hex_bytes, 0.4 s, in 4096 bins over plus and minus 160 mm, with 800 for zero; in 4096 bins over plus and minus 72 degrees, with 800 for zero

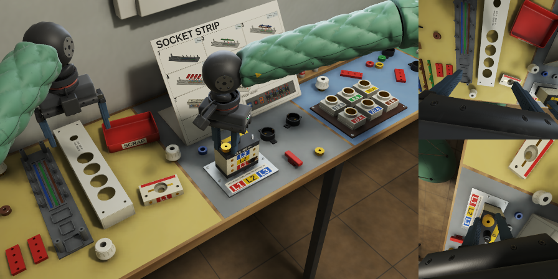R 7 643 687, 0 100 0, -92 0 40, 33. L -314 546 650, 0 100 0, 89 0 46, 110. Camera 747, -3 67 74, 100 5 0

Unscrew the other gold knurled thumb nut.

8067FE7FB7FC7FDB6FE3E7FB7FD7FC800800800000
